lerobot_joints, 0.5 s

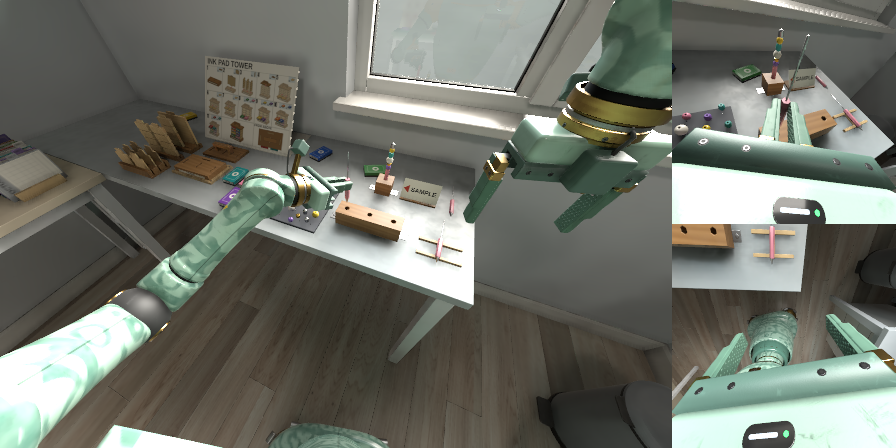R joints 126 49 -88 116 -112 124 -154, 445 -203 259, 0 0 -100, 0 -100 0, 110. L joints 49 25 -35 104 59 -53 11, 643 53 135, 67 -67 -33, -70 -71 0, 11. Torso joints 207. Base. Camera 204 11 477, 66 9 -74, 14 -99 0
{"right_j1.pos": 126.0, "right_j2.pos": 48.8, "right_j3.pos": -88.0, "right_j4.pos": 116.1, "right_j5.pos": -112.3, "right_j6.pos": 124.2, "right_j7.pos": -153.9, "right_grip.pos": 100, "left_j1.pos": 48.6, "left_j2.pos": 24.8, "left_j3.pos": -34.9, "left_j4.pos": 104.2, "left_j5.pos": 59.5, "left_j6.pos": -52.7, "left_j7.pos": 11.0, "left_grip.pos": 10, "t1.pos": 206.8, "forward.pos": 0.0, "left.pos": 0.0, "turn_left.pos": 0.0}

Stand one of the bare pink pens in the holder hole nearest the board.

{"right_j1.pos": 126.0, "right_j2.pos": 48.8, "right_j3.pos": -88.0, "right_j4.pos": 116.1, "right_j5.pos": -112.3, "right_j6.pos": 124.2, "right_j7.pos": -153.9, "right_grip.pos": 100, "left_j1.pos": 47.3, "left_j2.pos": 23.9, "left_j3.pos": -34.8, "left_j4.pos": 104.1, "left_j5.pos": 56.4, "left_j6.pos": -53.1, "left_j7.pos": 12.6, "left_grip.pos": 7, "t1.pos": 206.8, "forward.pos": 0.0, "left.pos": 0.0, "turn_left.pos": 0.0}
